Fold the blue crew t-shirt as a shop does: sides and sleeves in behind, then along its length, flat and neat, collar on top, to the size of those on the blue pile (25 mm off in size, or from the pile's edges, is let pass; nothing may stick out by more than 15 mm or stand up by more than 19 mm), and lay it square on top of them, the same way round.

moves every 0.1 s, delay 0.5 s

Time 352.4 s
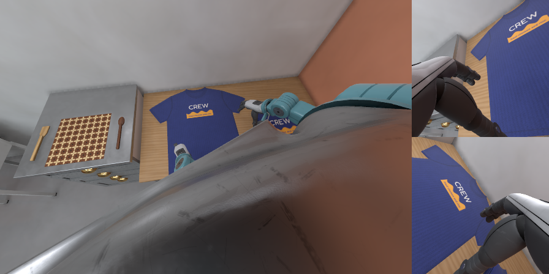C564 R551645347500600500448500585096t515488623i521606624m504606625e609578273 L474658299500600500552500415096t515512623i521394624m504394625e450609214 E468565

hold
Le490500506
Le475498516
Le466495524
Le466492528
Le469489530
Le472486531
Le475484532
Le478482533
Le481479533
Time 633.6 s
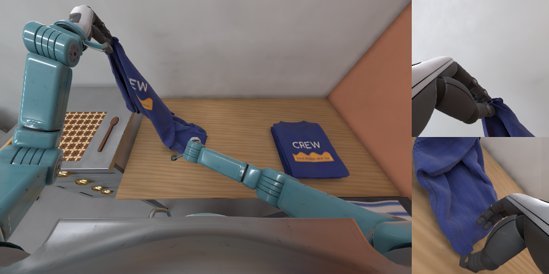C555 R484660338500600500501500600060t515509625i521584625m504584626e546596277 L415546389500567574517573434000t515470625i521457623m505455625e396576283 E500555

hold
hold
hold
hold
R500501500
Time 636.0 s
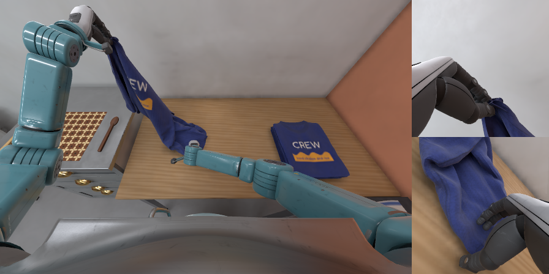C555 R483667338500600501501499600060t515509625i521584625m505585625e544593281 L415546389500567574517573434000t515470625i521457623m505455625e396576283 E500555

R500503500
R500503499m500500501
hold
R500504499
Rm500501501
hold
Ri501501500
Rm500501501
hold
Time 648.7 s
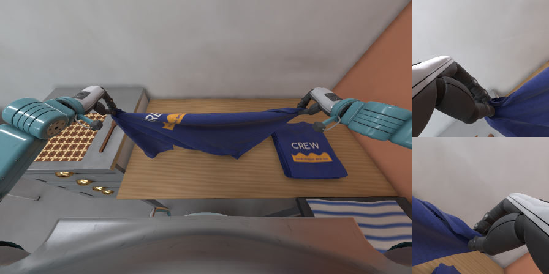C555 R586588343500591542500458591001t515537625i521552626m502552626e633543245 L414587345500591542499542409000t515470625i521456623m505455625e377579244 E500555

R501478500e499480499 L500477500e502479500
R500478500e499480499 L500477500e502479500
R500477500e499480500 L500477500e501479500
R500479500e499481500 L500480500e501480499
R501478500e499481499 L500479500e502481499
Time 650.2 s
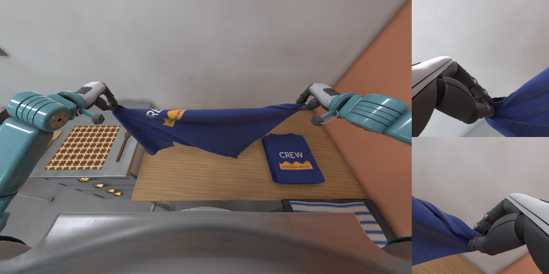C555 R586588347500591542500458591001t515537625i521552626m502552626e632549248 L414587349500591542499542409000t515470625i521456623m505455625e380583248 E500555

hold
hold
hold
R501499500
hold
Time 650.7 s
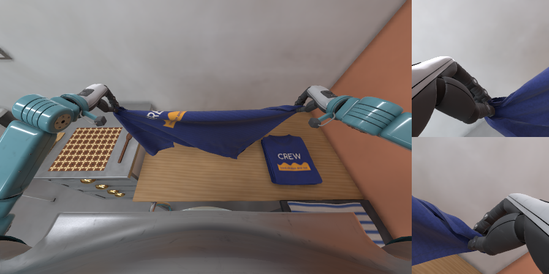C555 R586589347500591542500458591001t515537625i521552626m502552626e632550247 L414588349500591542499542409000t515470625i521456623m505455625e381584248 E500555

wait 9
R500503500 L500506499
R500507501 L500512499
R499509501 L500515500
R500510502 L500516500
R500511502 L500518499
R500512502 L500521499
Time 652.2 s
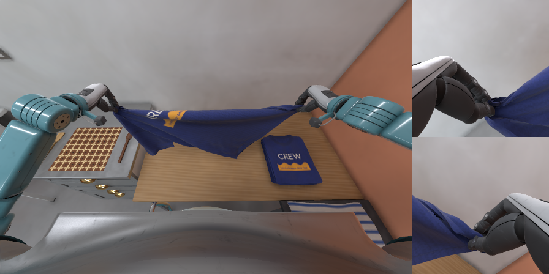C555 R586589348500591542500458591001t515537625i521552626m502552626e632550247 L414589349500591542499542409000t515470625i521456623m505455625e381584247 E500555

R499512502 L501522499
R500513502 L501523499
R500514502 L500524499
R500515503 L500525499
R500515504 L500526500
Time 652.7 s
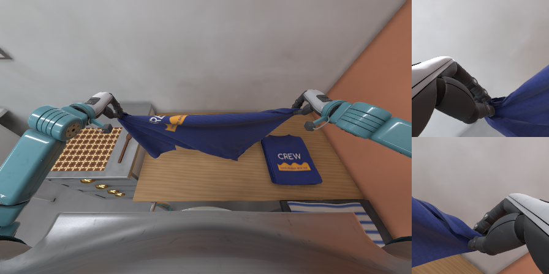C555 R586595349500591542500458591001t515537625i521552626m502552626e631554248 L414598349500591542499542409000t515470625i521456623m505455625e384588244 E500555

R500515506 L500527501
R500516509500501499500 L500526503
R499516512 L500525505
R500516515 L500524510
R500516516 L501522514
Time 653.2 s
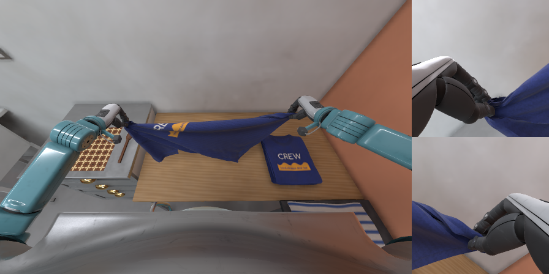C555 R586603350500591542500458591001t515537625i521552626m502552626e629559249 L414611348500591542499542409000t515470625i521456623m505455625e388592239 E500555

R501516516 L501520516
R501515515 L500519517
R500514515 L500518517
R500515514 L500518517
R500514514 L500517516
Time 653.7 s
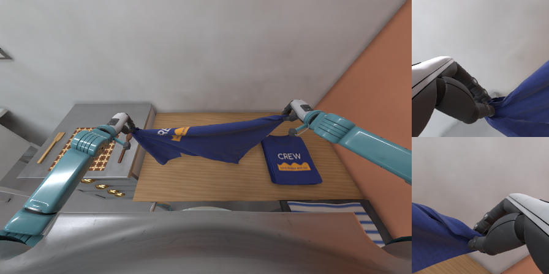C555 R586611357501591542501458591001t515537625i521552626m502552626e625567254 L414625353500591542499542409000t515470625i521456623m505455625e393596241 E500555

R500513513 L500516516
R501512512 L500515515
R501511511 L500514513
R500510511 L500513512
R500510510 L500512511
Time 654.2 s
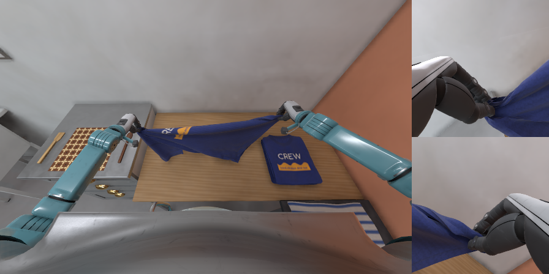C555 R586619365501591542501458591001t515537625i521552626m502552626e620574259 L415634362500591542499542409000t515470625i521456623m505455625e398599249 E500555

R500509509 L500511510
R500507507 L500509509
R501504504 L500505505
hold
hold
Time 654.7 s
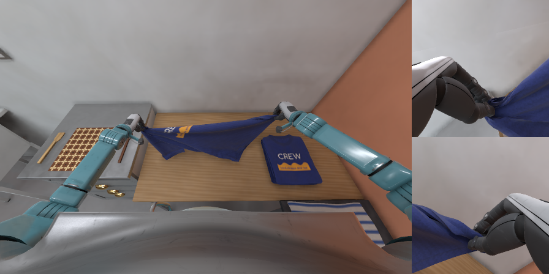C555 R586626371501591542501458591001t515537625i521552626m502552626e615578263 L415642369500591542499542409000t515470625i521456623m505455625e402599256 E500555

hold
hold
hold
L499500500
R500499500e504499501 Le498503500
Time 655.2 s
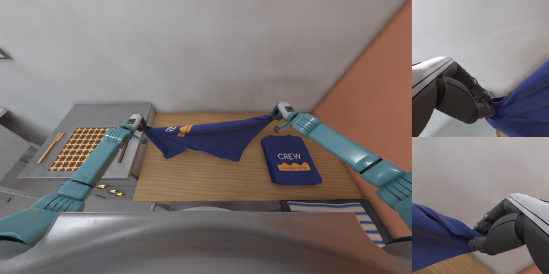C555 R586628373501591542501458591001t515537625i521552626m502552626e613579265 L415645371500591542499542409000t515470625i521456623m505455625e404599258 E500555

Re505500501
hold
Re504503500 Le496506499
Re505505500 Le495509499
Re505507500 L500500500e495511499
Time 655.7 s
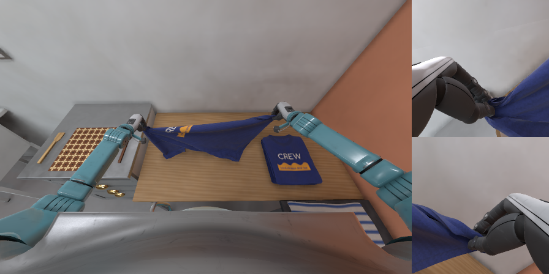C555 R586627373501591542501458591001t515537625i521552626m502552626e614578265 L415644371500591542499542409000t515470625i521456623m505455625e403599258 E500555

Re505506500 Le495510500
Re505506500 Le495511500
R501499500e506507500 L500499500e494512500
Re506508500 Le494513500
R500499500e506509500 Le494514500
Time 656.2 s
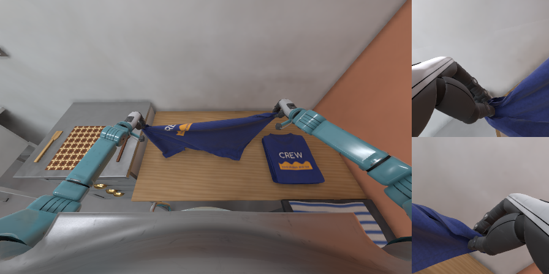C555 R586622372501591542501458591001t515537625i521552626m502552626e616575265 L415639371500591542499542409000t515470625i521456623m505455625e402598258 E500555

Re506510501 L500499500e494515501
Re506510501 Le493516501
Re506511501 Le493516502
R500499500e505511501 Le493516503
Re505511501 Le493515503
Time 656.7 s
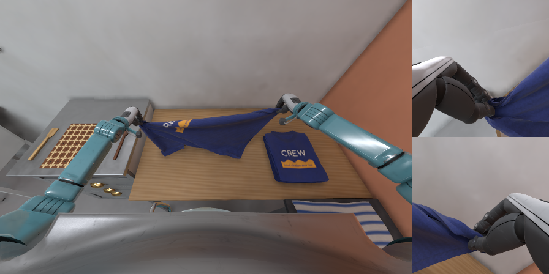C555 R586613372501591542501458591001t515537625i521552626m502552626e618571265 L415631370500591542499542409000t515470625i521456623m505455625e399597257 E500555

Re505511501 Le493515503
Re505512501 Le493515504
Re505512501 Le494516504
Re504512502 Le494515505
Re504512502 Le494515505
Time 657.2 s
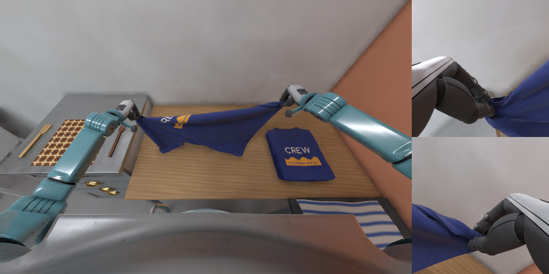C555 R586602371501591542501458591001t515537625i521552626m502552626e621566264 L415619369500591542499542409000t515470625i521456623m505455625e395594257 E500555

Re504512502 Le494515506
Re504513502 Le494515506
Re503513502 Le494515507
Re503513502 Le494515507
Re503514503 Le494515507
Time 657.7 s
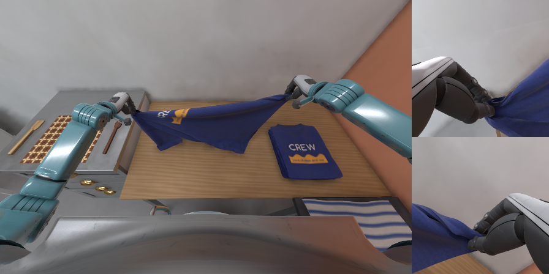C555 R586591369501591542501458591001t515537625i521552626m502552626e623561264 L415608368500591542499542409000t515470625i521456623m505455625e392591258 E500555

Re503514503 Le495515508
Re502514503 Le495514508
Re502514503 Le495513508
Re502513504 Le495513508
Re502514504 Le495514509
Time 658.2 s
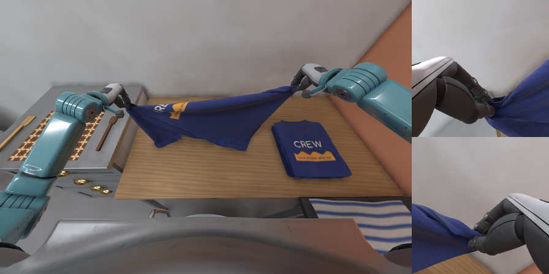C555 R586580367501591542501458591001t515537625i521552626m502552626e625557263 L415597365500591542499542409000t515470625i521456623m505455625e389588259 E500555

Re501515504 Le495514510
R500500500e502515505 Le496514510
Re501514505 Le496513510
Re501513505 L500500500e496512509
R500500500e501512504 Le497510508
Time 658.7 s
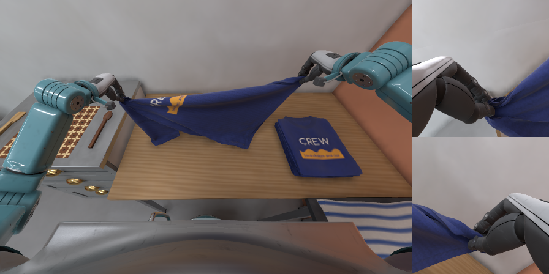C555 R586568364501591542501458591001t515537625i521552626m502552626e626553263 L415586363500591542499542409000t515470625i521456623m505455625e387584261 E500555

Re500510504 Le497508507
R500501500e501509503 Le498507506
Re501508503 L500501500e498506505
Re501506502 Le498505504
hold
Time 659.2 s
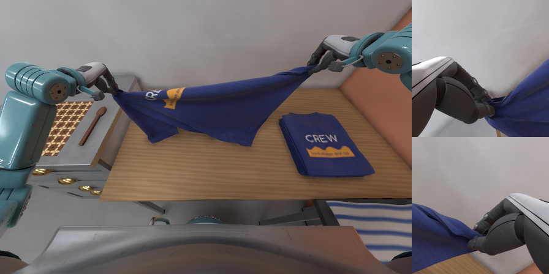C555 R586558361501591542501458591001t515537625i521552626m502552626e626550263 L415575359500591542499542409000t515470625i521456623m505455625e385580263 E500555

Re500505501 Le499504503
hold
hold
hold
hold
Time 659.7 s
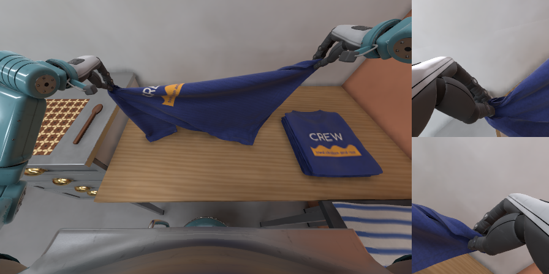C555 R586553359501591542501458591001t515537625i521552626m502552626e626548263 L415570358500591542499542409000t515470625i521456623m505455625e384578263 E500555

hold
hold
hold
hold
hold
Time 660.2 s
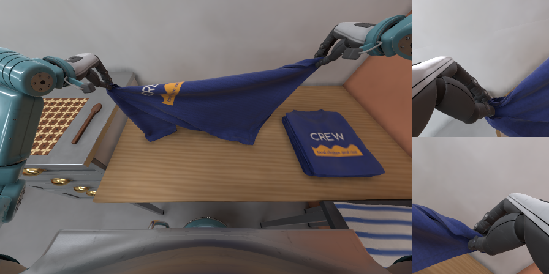C555 R586552359501591542501458591001t515537625i521552626m502552626e626548263 L415569357500591542499542409000t515470625i521456623m505455625e384578264 E500555

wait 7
R500505505 L500505504
R500511510 L500509509
R499514513 L500512512
R500515513 L500512512499500500500
R500515514 L500512512
R500516516 L501513513499500501500
R499518517499500500500 L501515514
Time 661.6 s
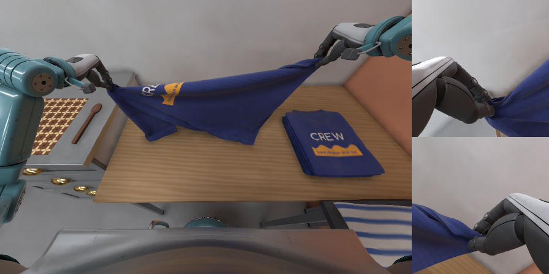C555 R586554360501591542501458591001t515537625i521552626m502552626e625549264 L415571359500591542499542409000t515470625i521456623m505455625e385579264 E500555

R499519518 L500516515499500500500
R499520519 L500518516
R499521520500500500500 L500518517499500500500
R499522520 L501518518
R499523521499500500500 L501519519499500500500
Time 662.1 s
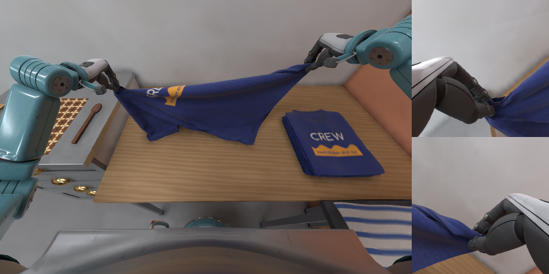C555 R586562368501591541501459591001t515537625i521552626m502552626e622554269 L415577365500591541499541409000t515470625i521456623m505455625e388581267 E500555

R499523522 L501520519
R499523523 L500520519499499500500
R499524523500500500500 L501521520
R499525523 L501520520499500500500
R499525523499500500500 L500520520
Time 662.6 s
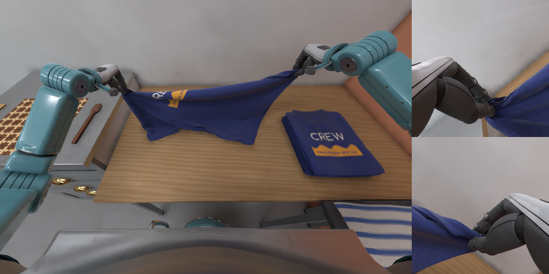C555 R585573378501592540501460592001t515537625i521552626m502552626e616559275 L415587374500592539499539408000t515470625i521456623m505455625e393582271 E500555

R499525522 L501521520499500501500
R499525519 L501521519499500501500
R499526516500500500500 L501520518499500500500
R499526512499500500500 L500520516499500500500
R499527509498500500500 L500521514499500500500
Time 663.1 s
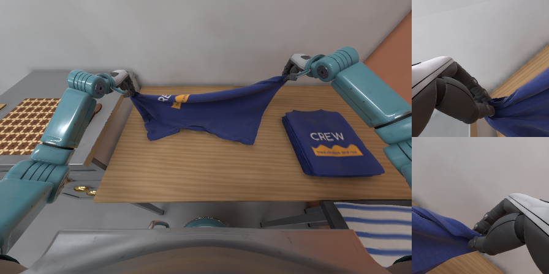C555 R584586391500592539501461592001t515537625i521552626m502552626e607563283 L416598385500593537500537407000t515470625i521456623m505455625e400583277 E500555

R499527506 L500520511499500500500
R499527503499500500500 L500520509499500500500
R499527501498500500500 L500519507499500500500
R499526500 L500520505499500500500
R499524500498500500500 L500518504
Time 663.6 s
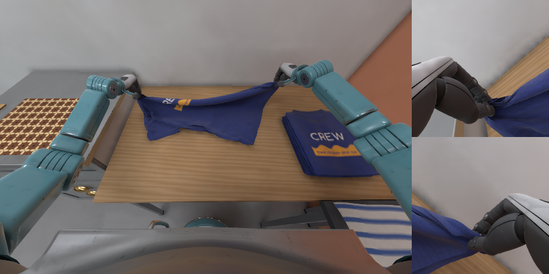C555 R584600399500593537500463593001t515537625i521552626m503552626e598566288 L416609394500594535500535406000t515470625i521456623m505455625e407581284 E500555

R499523500 L500517504499500500500
R499520501499500500500 L500516503
R499520500499500500500 L500514503
R499518500499500500500 L500513503499500500500
R500516500 L500512503
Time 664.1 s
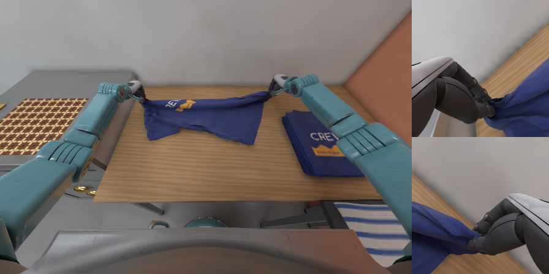C555 R583614400500594534500466594001t515537625i521552626m503552626e592569290 L416620398500595533500533405000t515470625i521456623m505455625e412579288 E500555

R499509501499500500500 L500508502
L500503500
hold
hold
hold
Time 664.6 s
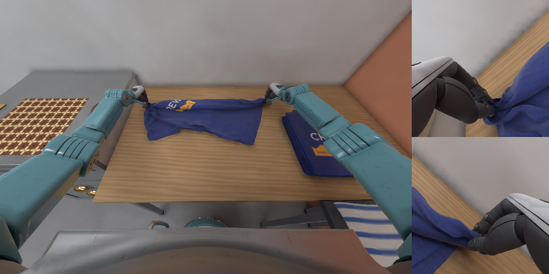C555 R583625400500595532500468595001t515537625i521552626m503552626e587571292 L416628400500595531500531405000t515470625i521456623m505455625e416577292 E500555

Rt505538481i498478488m502489493 Lt504462483i497517490m500508494
Rt502516493i499497497m501504498 Lt502481494i500497500m499491500
Rt501485500i500518501m501524501 Lt500509500i501471504m498470502
Rt501472499i500527500m501526500 Lt499523500i501463502m499467502
Rt501468500i500526500m502521500 Lt500529500i499467499m499477500
Rt500482499i500518499m501513499 Lt500516499i499483498m500486498
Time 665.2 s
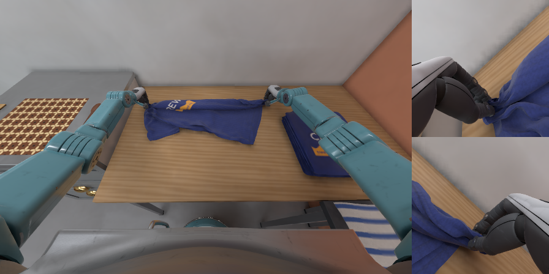C555 R583627400500595531500469595001t515537625i521552626m502552626e586571293 L416629400500595531500531405000t515470625i521456623m505455625e417577292 E500555

Rt500494499i500508499 Li499494499m500493499
Ri500503500m500503500
hold
Li500501500
hold
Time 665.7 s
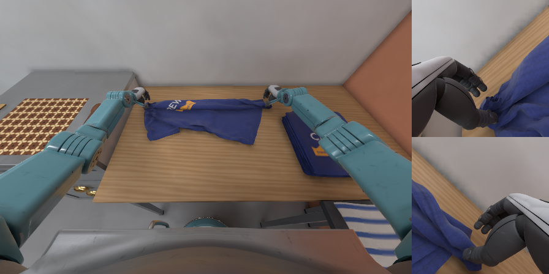C555 R583627401500595531500469595053t516511625i521580626m504580626e586571293 L416629400500595531500531405054t515489625i521418625m504421626e417577292 E500555

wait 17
R502497498 L499495499
R504493497 L497490498499500500500
R505490496499500500500 L496486497498500500500
R505489496498500500500e515496496 L496485496498500500500
R506489495e515495496 L495485496498500500500
R507488495498500500500e513496495 L496485495498500500500
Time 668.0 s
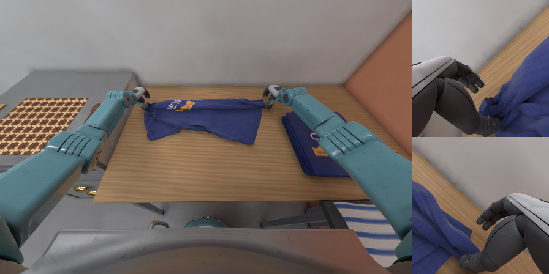C555 R583626400500595531500469595061t515509624i521585626m504584626e586571292 L416629400500595531500531405060t515491624i521416625m504416625e416577291 E500555

R506486494e512496495 L498484492498500500500
R506487494498500500500 L500489489497500500500
R505487492498501500500 L503492486496500500500
R503488490498501500500 L506497482495500500500
R499491487497502500500 L508500479495500500500
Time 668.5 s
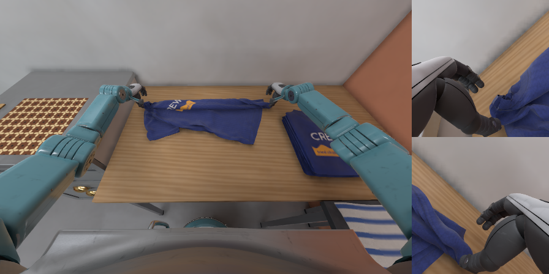C555 R586621398500596529500471596061t515509624i521585626m504584626e593569290 L414621398500596528499528404060t515491624i521416625m504416625e411577289 E500555

R496493486496504500500 L509501477496500500500
R493496484495505501500 L510502476496500499500
R492497482495504501500 L510502476495500499500
R492497481495504501500 L510501476494500500500
R492497482495504501500 L510501476495500500500
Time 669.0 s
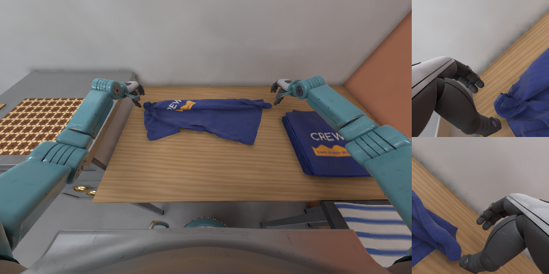C555 R588614394500597526502474597061t515509624i521585626m504584626e600568286 L415617390499598522500522402060t515491624i521416625m504416625e406581284 E500555

R492497482495505501500 L510502477495500500500e491504489
R491497483495505500500 L510502477495500500500
R491497483495504500500 L510503478495500500500
R492497483496504501500 L509504480495500500500
R493497484496504501500 L507507483496501500500
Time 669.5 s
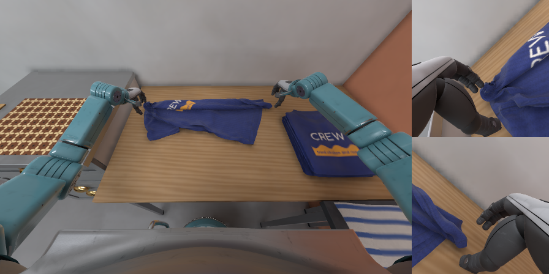C555 R584612384501598517510483598061t515509624i521585626m504584626e604568282 L421617377500599513500513401060t515491624i521416625m504416625e402586277 E500555

R493498485496504501500 L506510487497500500500
R493498486496503500500 L505514490497500499500
R494498487496503500500e503496499 L503515493
R495498488496503500500 L502516495498500500500
R495498489497503501500 L502516497
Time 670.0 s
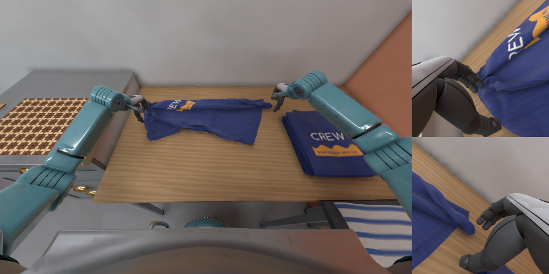C555 R580610375501600510518490598061t515509624i521585626m504584626e607569280 L426619365499600505500505400060t515491624i521416625m504416625e400588272 E500555

R495499490497502501500 L502515498499500500500
R496499491498502500500 L501513498499500500500
R497499495 L501507498
R499500498 L500503499
hold
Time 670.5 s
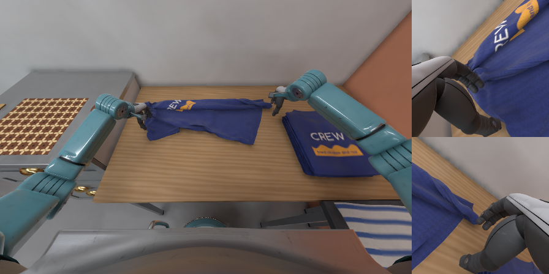C555 R577609367501600503524497597061t515509624i521585626m504584626e608568279 L428627361500600501500501400060t515491624i521416625m504416625e401590269 E500555

L500500500
hold
hold
L502501500
L505503500
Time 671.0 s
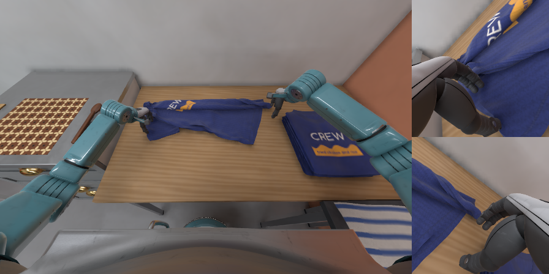C555 R575609364501600501526499596061t515509624i521585626m504584626e608568278 L428631360500600500500500400060t515491624i521416625m504416625e401591268 E500555

L507504500
L506504500500501500500
hold
hold
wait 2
L500501501
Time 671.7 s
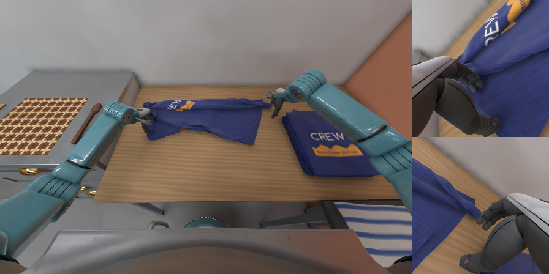C555 R575609364500600501526499596061t515509624i521585626m504584626e608568278 L430632360500600500500500400060t515491624i521416625m504416625e402592269 E500555

L500502501
L501503500
L500503500
L500503500
L500503500
L500504499
L500504499
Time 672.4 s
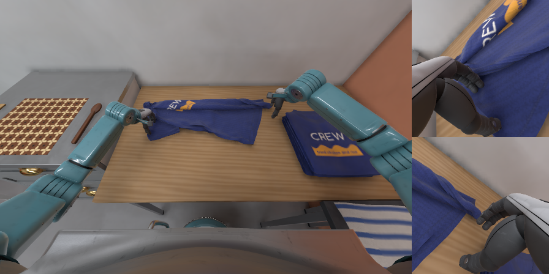C555 R575609364500600501526499596061t515509624i521585626m504584626e608568278 L430633360500600500499500400060t515491624i521416625m504416625e403592269 E500555

L500500500
hold
Lt500499501
hold
hold
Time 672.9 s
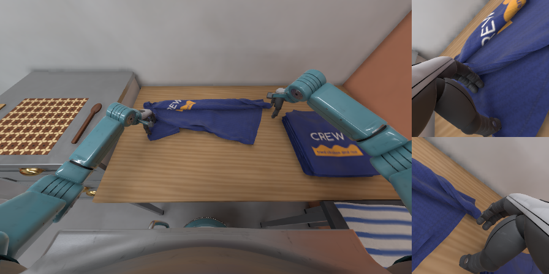C555 R575609364500600501526499596061t515509624i521585626m504584626e608568279 L430634360500600501499501400060t515491624i521416625m504416625e403592268 E500555

hold
Lm499500500
L500501500t500500499
L500502500
hold
L500502499m500500501
L499502495
L498502491
L498502488m501500500
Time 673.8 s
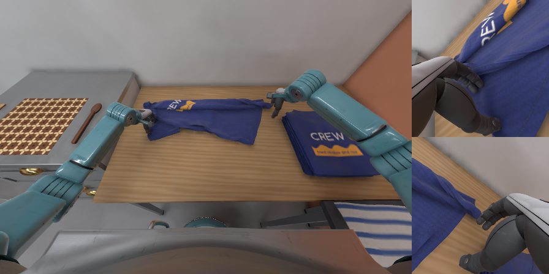C555 R575609364500600501526499596061t515509624i521585626m504584626e608568279 L431634360500600500499500400060t515491624i521416625m504416625e403592269 E500555

L498502487m501501500
L498502485t500500501
L497502484
L497502482
L497502481m500502500
L497502480
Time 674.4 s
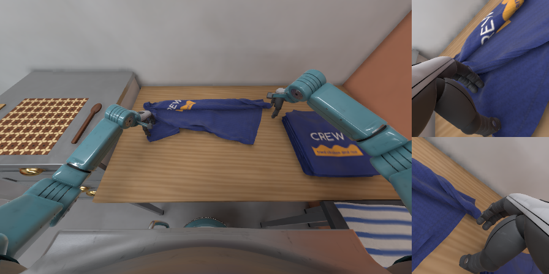C555 R575609364500600501526499596061t515509624i521585626m504584626e608568279 L430634357500600501499501400060t515491624i521416625m504415626e401593265 E500555

L496502479
L496502478
L496502478
L497502478499499500500t499502499
L497502477m499502499
